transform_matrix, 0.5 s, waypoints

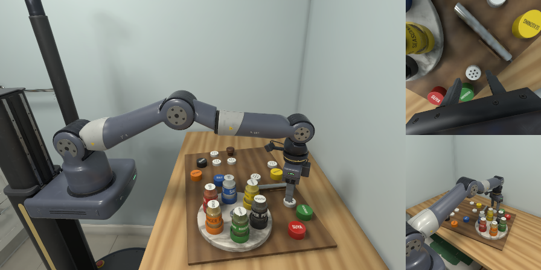R 746 -19 61, 0 0 -100, 38 93 0, 54. Base. Camera 550 -625 556, -11 90 -43, 99 9 -6
matrix: -0.926 0.378 0.005 0.746 0.378 0.926 0.000 -0.019 -0.004 0.002 -1.000 0.061; gripper: 0.054
base: 0.000 0.000 0.000

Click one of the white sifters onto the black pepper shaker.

matrix: -0.927 0.376 0.007 0.747 0.376 0.927 0.001 -0.019 -0.006 0.004 -1.000 0.046
